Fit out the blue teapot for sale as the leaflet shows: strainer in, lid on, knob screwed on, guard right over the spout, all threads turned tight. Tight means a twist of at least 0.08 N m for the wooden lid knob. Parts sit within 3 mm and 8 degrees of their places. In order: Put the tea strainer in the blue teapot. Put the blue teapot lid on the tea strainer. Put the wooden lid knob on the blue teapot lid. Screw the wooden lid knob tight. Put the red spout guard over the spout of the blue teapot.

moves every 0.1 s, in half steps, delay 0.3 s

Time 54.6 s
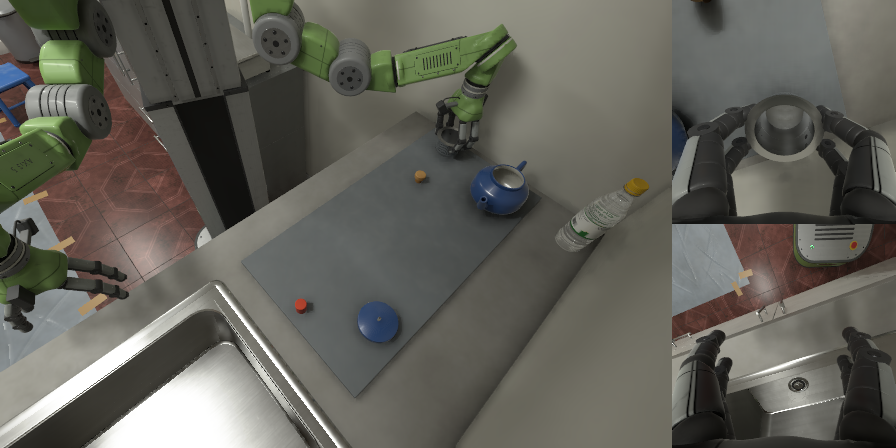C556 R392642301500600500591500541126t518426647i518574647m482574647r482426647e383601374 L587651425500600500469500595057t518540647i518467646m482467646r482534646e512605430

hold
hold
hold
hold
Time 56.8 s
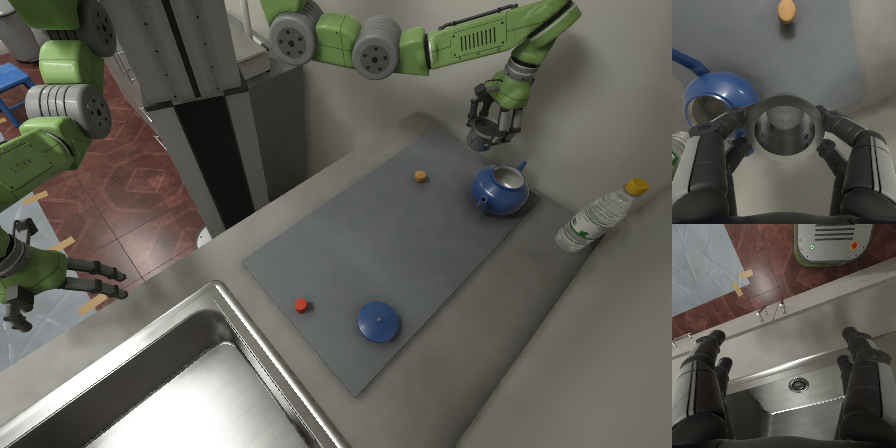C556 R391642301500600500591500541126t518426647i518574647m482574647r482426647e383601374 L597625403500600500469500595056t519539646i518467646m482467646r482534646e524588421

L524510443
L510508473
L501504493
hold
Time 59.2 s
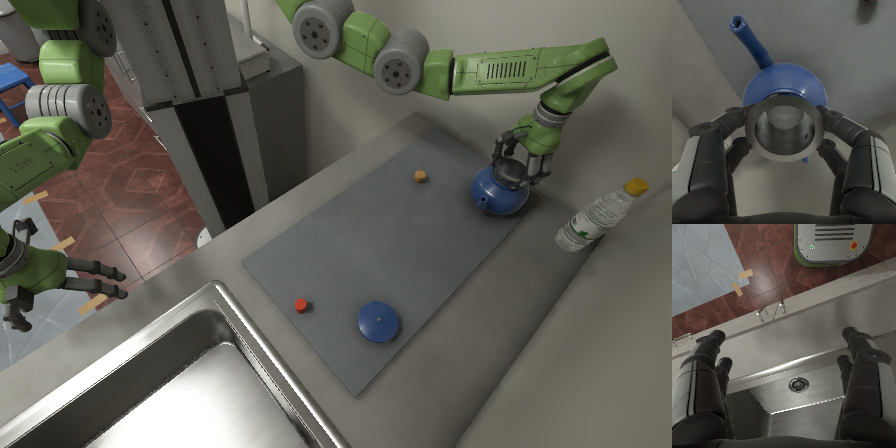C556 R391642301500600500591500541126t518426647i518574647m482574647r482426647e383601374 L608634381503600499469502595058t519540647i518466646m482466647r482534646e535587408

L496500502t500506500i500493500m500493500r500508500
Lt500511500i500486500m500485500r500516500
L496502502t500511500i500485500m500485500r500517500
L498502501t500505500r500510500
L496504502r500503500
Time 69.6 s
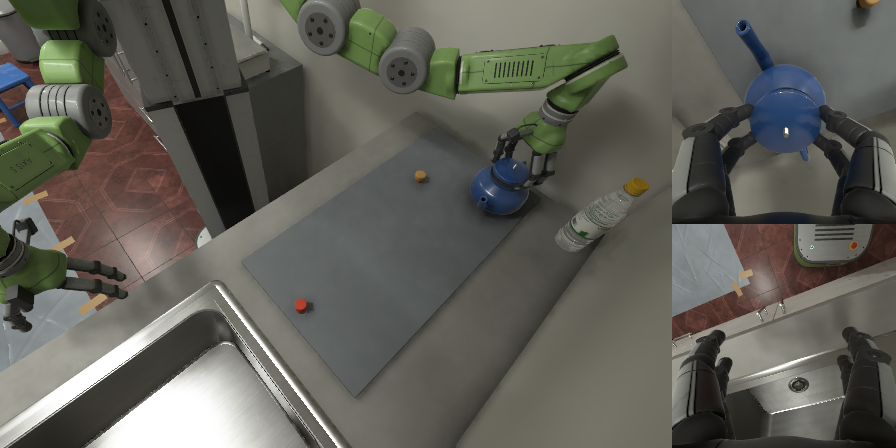C556 R392642301500600500591500541126t518426647i518574647m482574647r482426647e383601374 L609634380500600500468500595069t519545647i518460646m482461646r482542647e537587407

hold
hold
Lt500496500i500510499m500508499r500488499
L496500502t500499500i500503500m500503500r500496500
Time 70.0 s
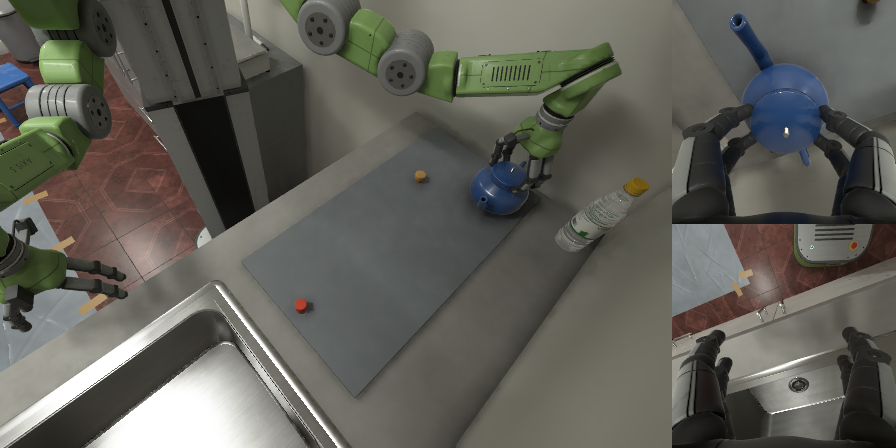C556 R391642301500600500591500541126t518426647i518574647m482574647r482426647e383601374 L609635380500600500468500595069t519545647i518460646m482461646r482542646e537587407

Lt500501500i500499500m500499500r500501500
L496496502t500501500i500499500m500499500r500501500
L496484502t500502500i500498500m500498500r500501500
L496470502t500503500i500498500m500498500r500502500
L496456502t500506500i500493500m500493500r500505500
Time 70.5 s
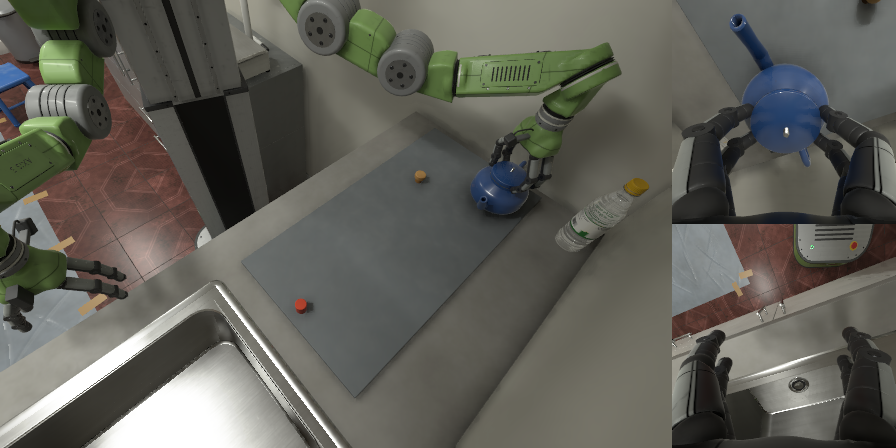C556 R391642301500600500591500541126t518426647i518574647m482574647r482426647e383601374 L609635380500600500468500595071t519546647i518459647m482460646r482544646e537587407

L496454500i500491500m500490500r500506500
L496468500t500502500i500493500
hold
hold
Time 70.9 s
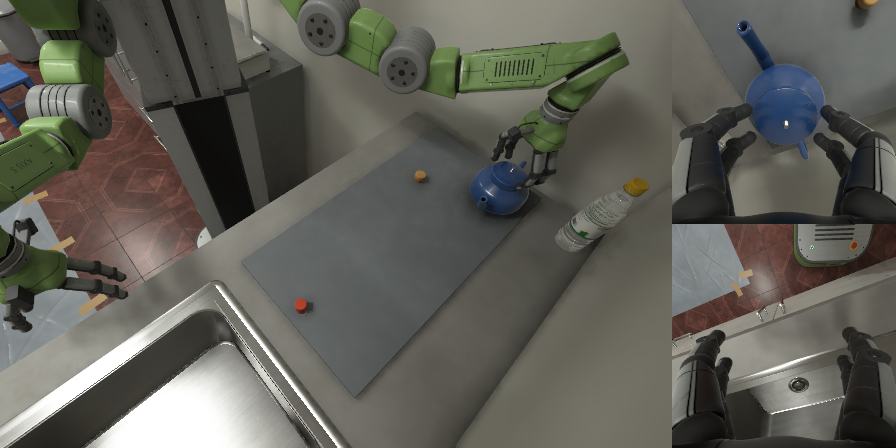C556 R392642301500600500591500541126t518426647i518574647m482574647r482426647e383601374 L609630381500600500468500595077t519549647i518456647m482457646r482546646e538585407

hold
L475490512t500494500i500503500m500503500r500497500
L448484522t500489500i500508500m500509500r500491500
L422494532t500487500i500512500m500512500r500488500
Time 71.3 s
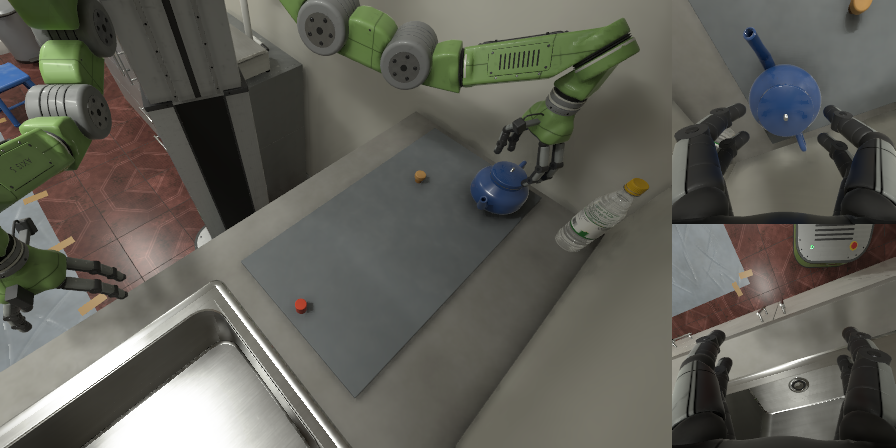C556 R391642301500600500591500541126t518426647i518574647m482574647r482426647e383601374 L608627380500600500468500595086t519552647i518449647m482450646r482550646e538583407

L403508538i500512500m500512500r500488500
L393526541i500505500m500505500r500495500
L394540543t500497500i500505500m500504500r500496500
L400558540t500496500i500505500m500505500r500495500
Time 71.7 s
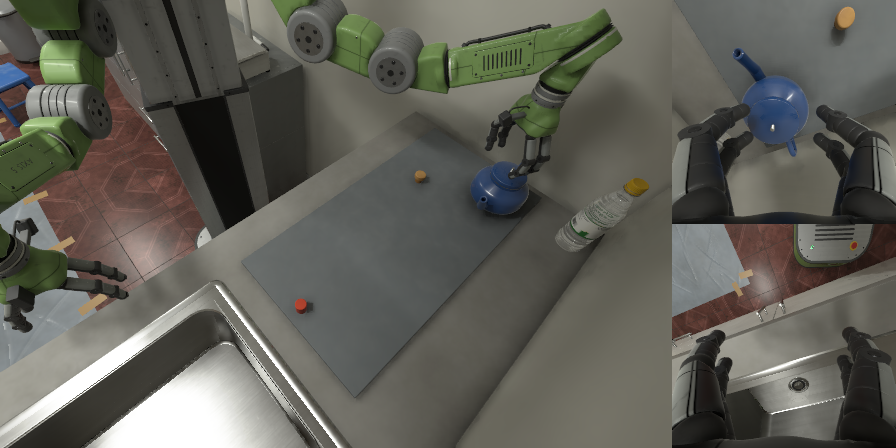C556 R392642301500600500591500541126t518426647i518574647m482574647r482426647e383601374 L597626385501600500468501595065t519540647i518458647m482459646r482541646e525591412

L409570536500500504500t500499500i500501500m500501500r500499500
L433572527i500501500m500501500r500499500
L457564518r500501500
L478542510
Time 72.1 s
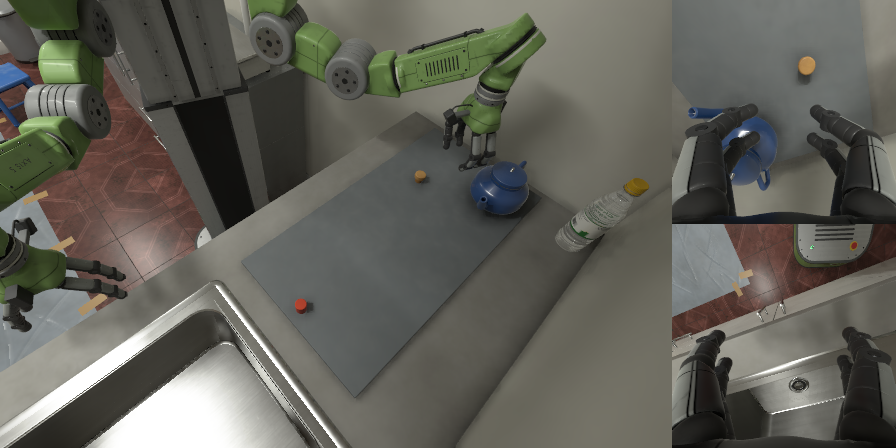C556 R391642301500600500591500541126t518426647i518574647m482574647r482426647e383601374 L577633393502600500468501595056t519536647i518464647m482464646r482536647e509600418

hold
hold
hold
hold
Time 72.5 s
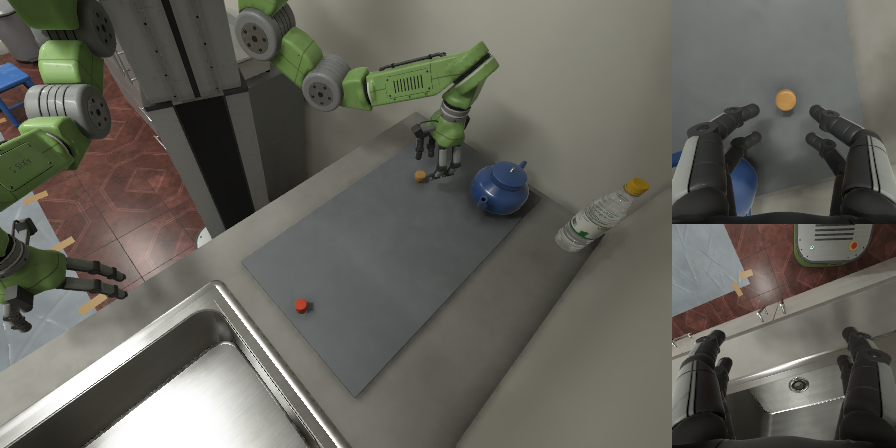C556 R391642301500600500591500541126t518426647i518574647m482574647r482426647e383601374 L567646397500600500468501595055t519536647i518465647m482465646r482535647e499610422

hold
L498500501
L499502503
hold
hold
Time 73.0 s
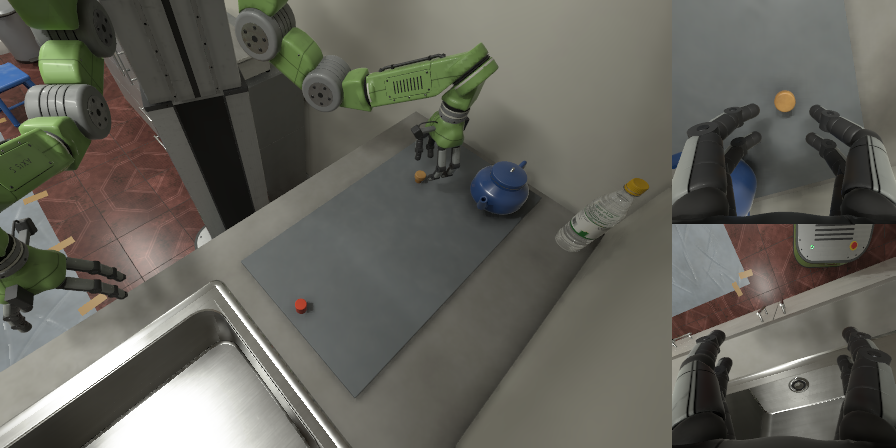C556 R391642301500600500591500541126t518426647i518574647m482574647r482426647e383601374 L567647397500600500468500595055t519536647i518465647m482465646r482535646e499610422

hold
L498516501t500495500i500505500m500504500r500496500
L499532503t500490500i500510500m500510500r500490500e494516501
L499534503t500488500i500512500m500512500r500488500e490512502
L496528502t500488500i500512500m500512500r500488500e490510502
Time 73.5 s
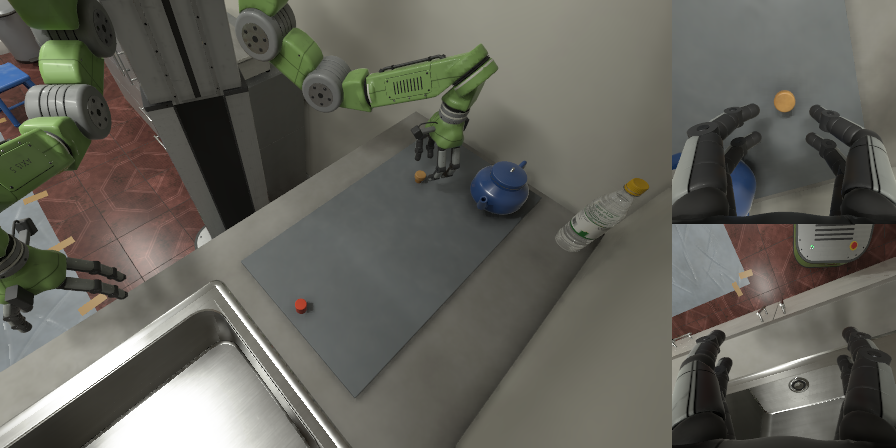C556 R391642301500600500591500541126t518426647i518574647m482574647r482426647e383601374 L567647397500600500468500595055t519536647i518465647m482465646r482535646e499612422

L498516501t500488500i500512500m500512500r500488500e494508501
Lt500497500i500502500m500502500r500498500e498504501
Lt500496498i500506498m500505498r500495498
Lt500493496i500512495m500509496r500491496
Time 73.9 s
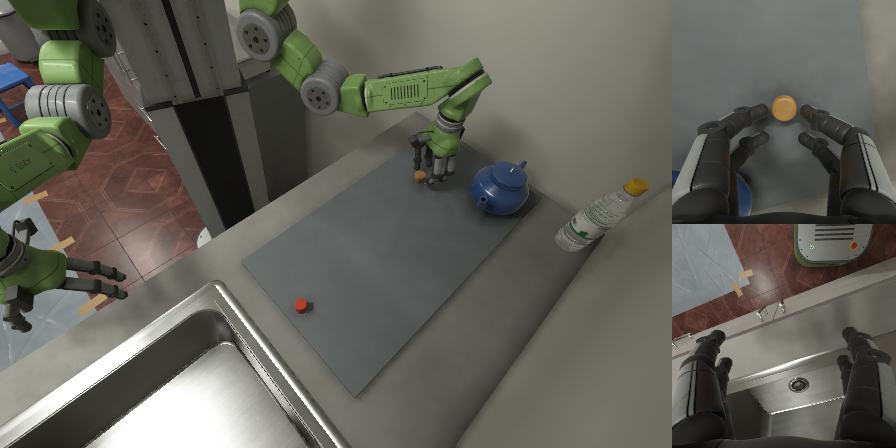C556 R391642301500600500591500541126t518426647i518574647m482574647r482426647e383601374 L567654397500600500468500595031t519523647i518476647m482476647r482524647e498613422

Lt500491497i500514495m500511496r500489496
hold
Lt500490497i500514496m500505499r500495499
hold
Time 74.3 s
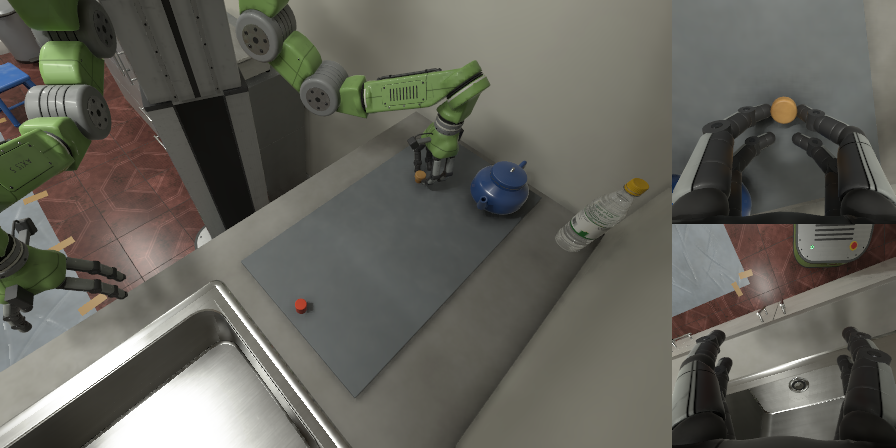C556 R391642301500600500591500541126t518426647i518574647m482574647r482426647e383601374 L567655397500600500468500595023t519519646i518480646m482486644r482514644e498614423

Lm500501500r500499500
hold
hold
L510470498500484500500
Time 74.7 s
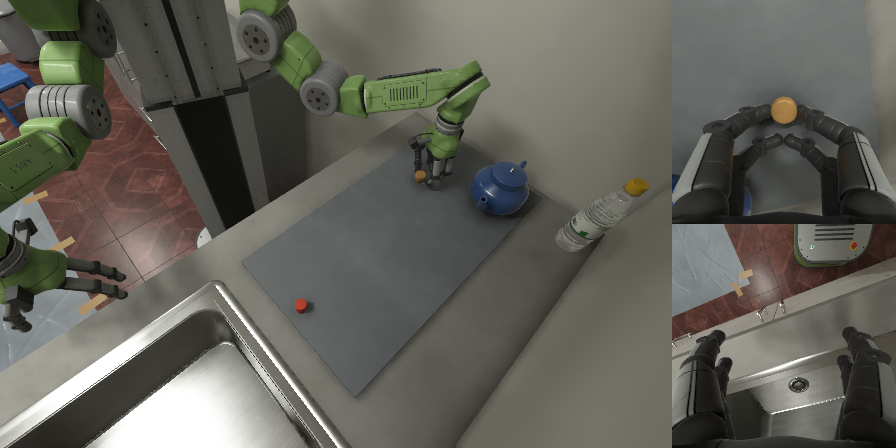C556 R391642301500600500591500541126t518426647i518574647m482574647r482426647e383601374 L567655397500600500468500595023t519519646i518480647m482492643r482508643e498614423

L525442493500462500500
L545424488500434500500
L560420483500412500500
L568422480500402500500
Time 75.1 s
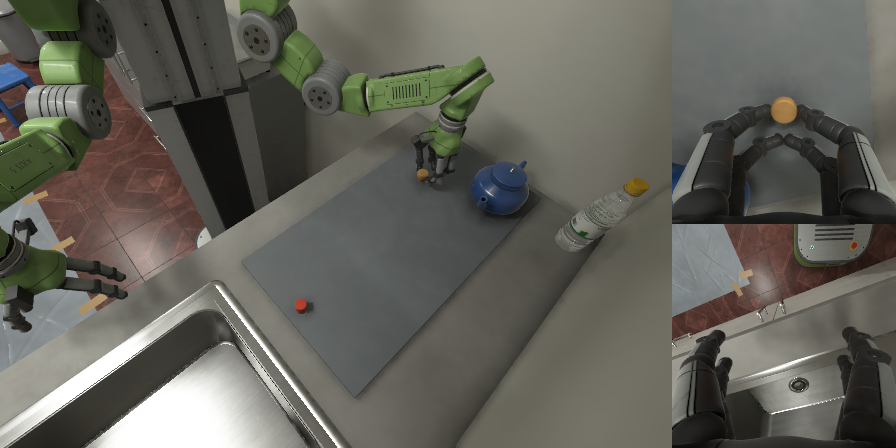C556 R391642301500600500591500541126t518426647i518574647m482574647r482426647e383601374 L570649396500600500456500590023t519519646i518480647m482492643r482508643e501611421

L570432479500400500500
L572438480499400498500
L576442478499402498500
L581452475499412498500
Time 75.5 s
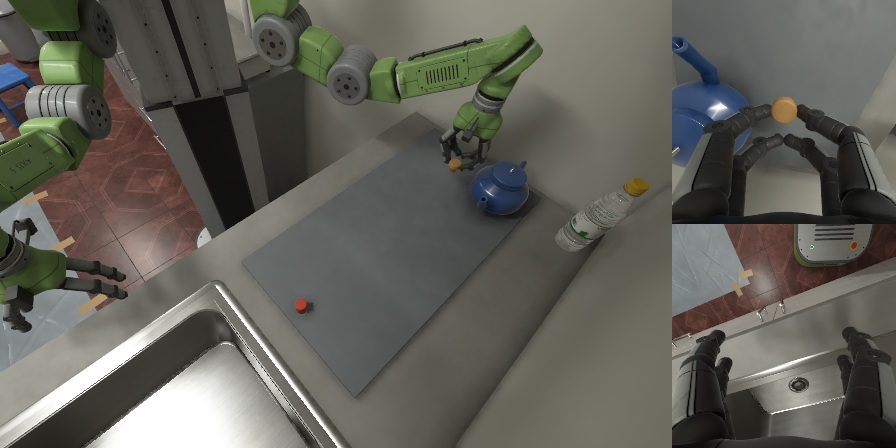C556 R391642301500600500591500541126t518426647i518574647m482574647r482426647e383601374 L584633392499600500408499540023t519519646i518480647m482492643r482508643e517598416

L583464475499426498500
L558480482499452498500
L529492491500478496500
L508500498500494496500
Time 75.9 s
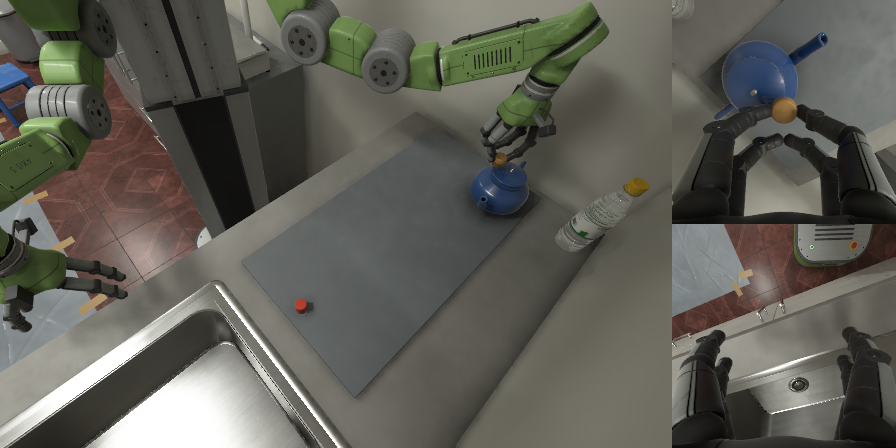C556 R391642301500600500591500541126t518426647i518574647m482574647r482426647e383601374 L600624387499600500402499482023t519519646i518480647m482492643r482508643e530589412

L500498500498498496500
hold
hold
hold
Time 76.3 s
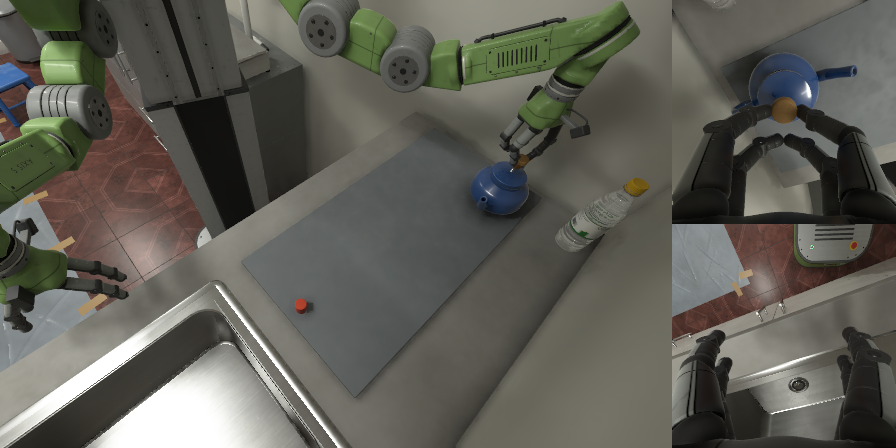C556 R392642301500600500591500541126t518426647i518574647m482574647r482426647e383601374 L607623385499600501406500465023t519519646i518480647m482492643r482508643e538586409

hold
hold
hold
hold
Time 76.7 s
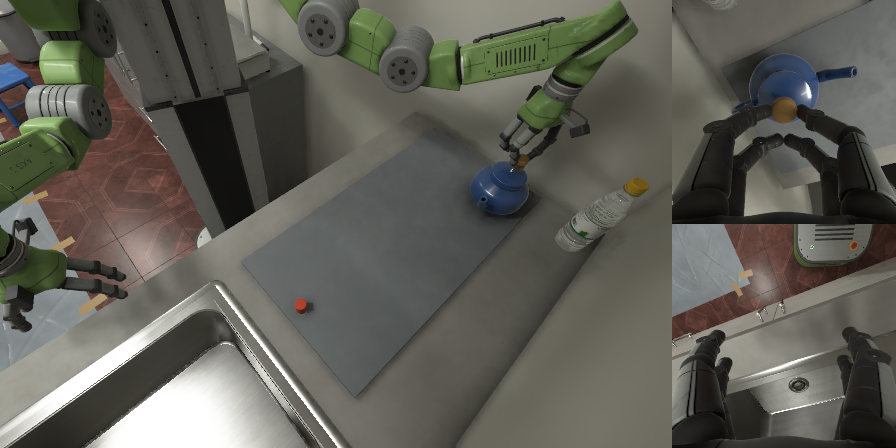C556 R391642301500600500591500541126t518426647i518574647m482574647r482426647e383601374 L607623385500600500406500465023t519519646i518480647m482492643r482508643e538586409

hold
hold
L496496502
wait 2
Lt499489496i500517493m500503498r500497498
L495500503t499482493i500526488m500512494r500488494
L493504503t500480491i500529486m500514492r500485492
L493506503t500478491i500530486m500515493r500485493
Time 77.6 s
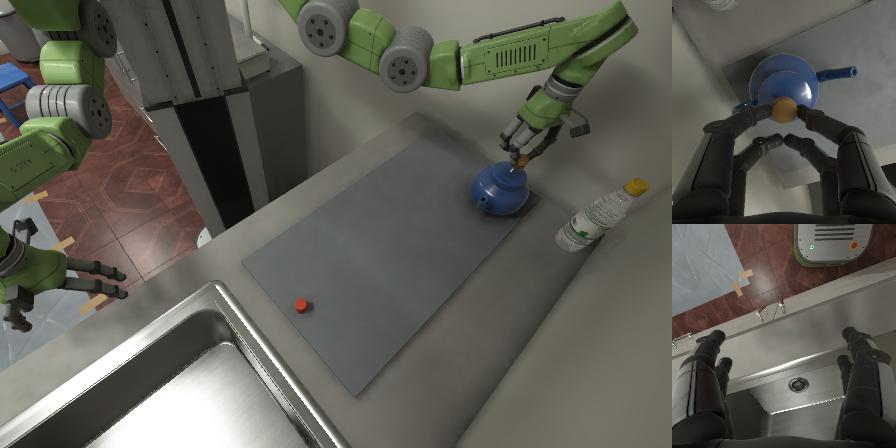C556 R392642301500600500591500541126t518426647i518574647m482574647r482426647e383601374 L607623385500600500406500465023t519519646i518480647m482493642r482508643e538586409

L495508503
L495508503
L496508502
L496508502
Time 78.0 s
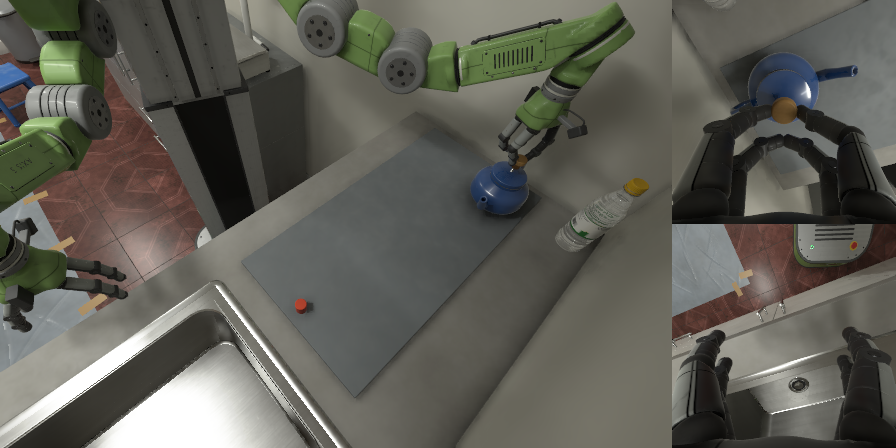C556 R391642301500600500591500541126t518426647i518574647m482574647r482426647e383601374 L606624385500600500406500465022t518518646i518481646m482494641r482505641e537588409

L496506502
hold
hold
hold
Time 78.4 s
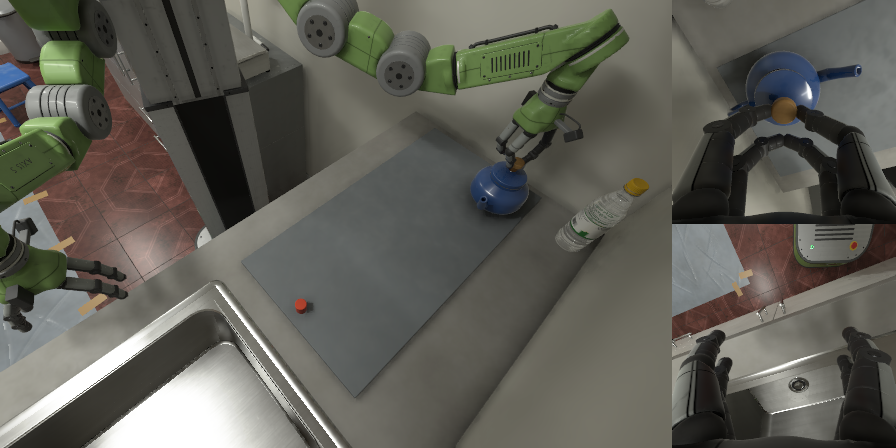C556 R392642301500600500591500541126t518426647i518574647m482574647r482426647e383601374 L606626385500600500406500465021t518518646i518481646m482495642r482506642e537589409

L505500502500548500500
L512502503500594500500
L516502501500612500500
L517502499502614499500
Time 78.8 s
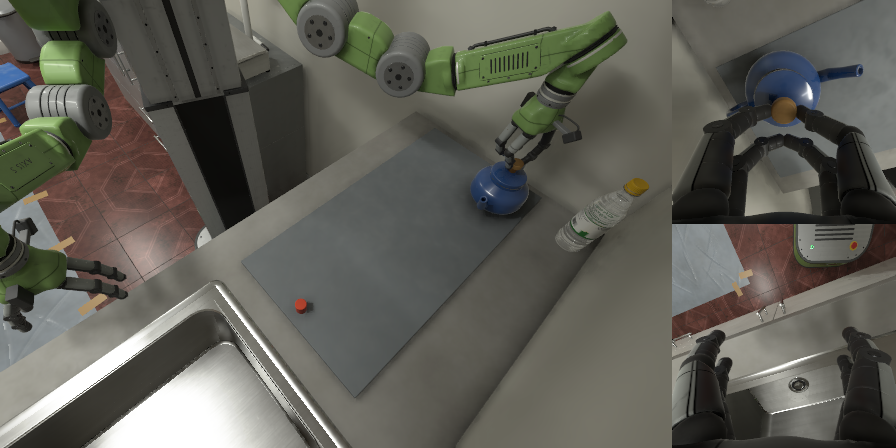C556 R391642301500600500591500541126t518426647i518574647m482574647r482426647e383601374 L606627385500600500405500469021t518518646i518481646m482495642r482506642e537589409

L515502495502614499500
L512502492500614500500
L510504489500614500500
L507502486500614500500
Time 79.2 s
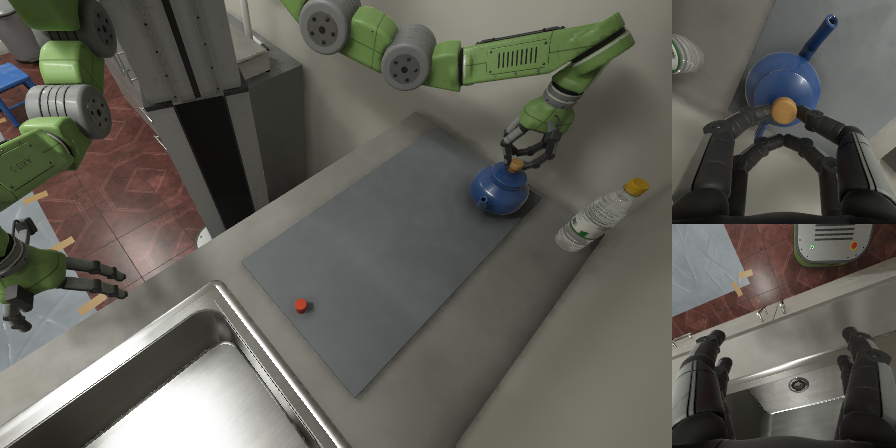C556 R391642301500600500591500541126t518426647i518574647m482574647r482426647e383601374 L610627385500600500408500540021t518518646i518481646m482495642r482506642e539585409

L502502486500614500500
L499502483499612498500
L495502485499612498500
L491502485500614500500
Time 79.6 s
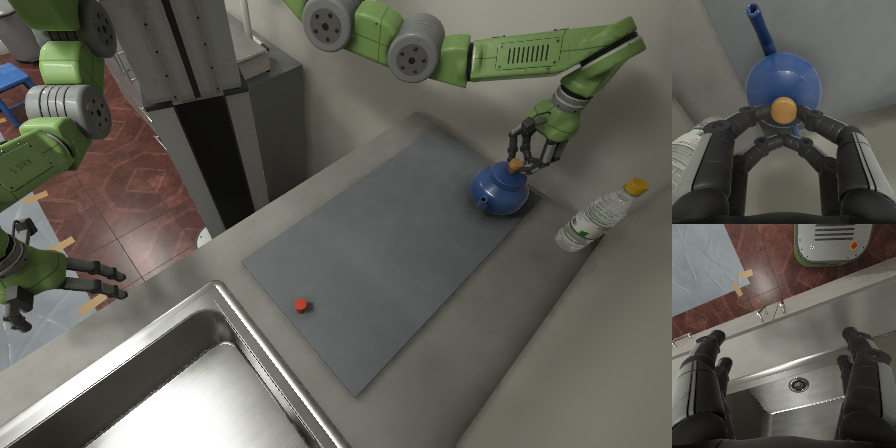C556 R391642301500600500591500541126t518426647i518574647m482574647r482426647e383601374 L612627382499600500470500595021t518518646i518480646m482495642r482506642e541580408

L487502486502614499500
L485504487499614498500i499531486
L483502492500614500500
L480502496500614500500i499531486
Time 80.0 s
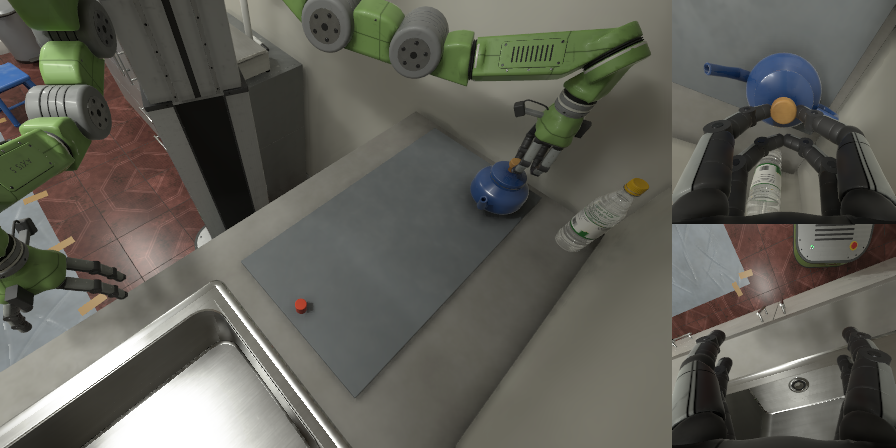C556 R391642301500600500591500541126t518426647i518574647m482574647r482426647e383601374 L612627379499600500552500586021t518518646i518480646m482495642r482506642e541576406

L479504499500614500500i499531486
L479504503500614500500i499531486
L479504507500612500500i499531486
L480504509500612500500i498531486
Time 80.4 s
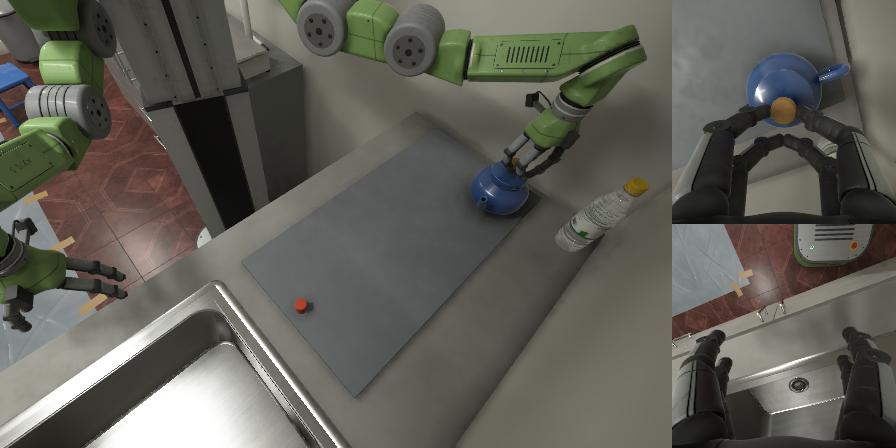C556 R391642301500600500591500541126t518426647i518574647m482574647r482426647e383601374 L608627376500600500600500507021t518518646i518480646m482495642r482506642e537575405

L484502512501614502500i498531486
L485502516501614502500i498531486
L491504518501614502500i498531486e492498510
L493502519501614502500i498531486e493506510
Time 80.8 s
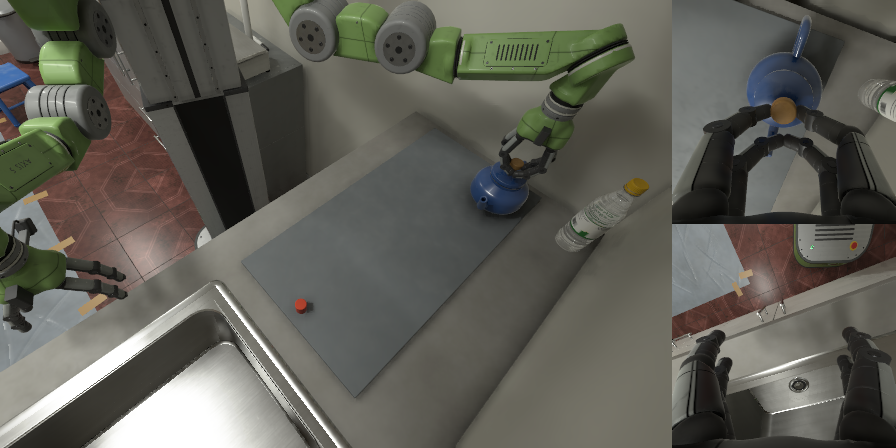C556 R391642301500600500591500541126t518426647i518574647m482574647r482426647e383601374 L605627377501600500578499438021t518518646i518480646m482495642r482506642e534575406

L496502520501614502500i498531486e498504510
L500504520499612503500i498531486e500504509
L504504518499614503500i498531486e504498509
L506502517500606500500i498531486e505494506
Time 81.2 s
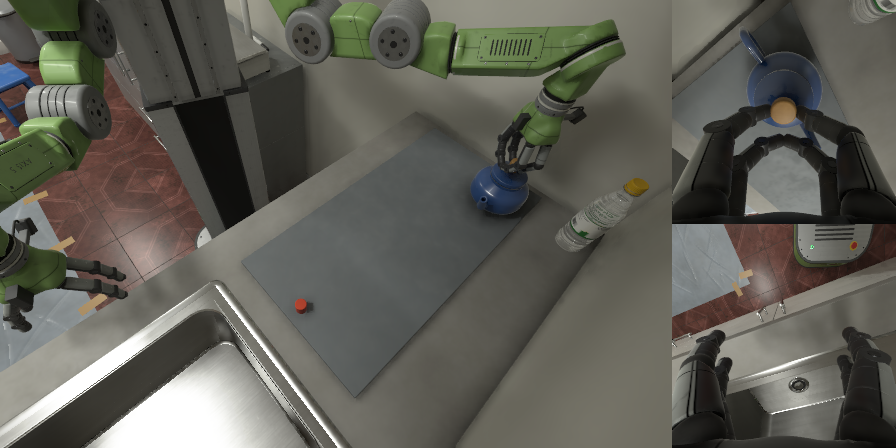C556 R391642301500600500591500541126t518426647i518574647m482574647r482426647e383601374 L603627381501600501505501400021t518518646i518480646m482495642r482506642e532574408

L502502510500566500500i498531486e503498503
L500502504501524502500i498531486e502502499
Li498531486
Li498531486
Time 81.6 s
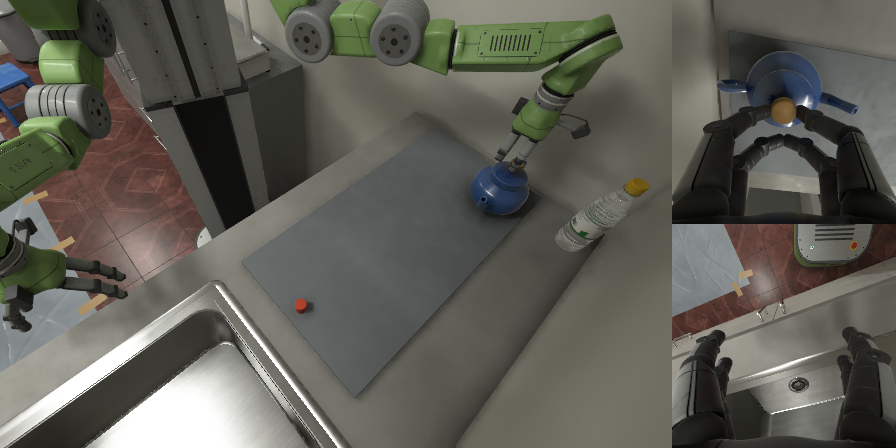C556 R391642301500600500591500541126t518426647i518574647m482574647r482426647e383601374 L605627384501600500425500434021t518518646i518480646m482495642r482506642e532573410

Lt500484494i498524491m500511495r500489495
L496500502t500495498i499509497m500504498r500496498
L496498502t500501500i500499500m500499500r500501500
L496496502t500501500m500499500r500501500
L496494500500490500500t500502500i500499500m500498500r500501500
L494494496500454500500t500502500i500499500m500498500r500502500
L491496491500414500500t500505500i500495500m500492501r500508501
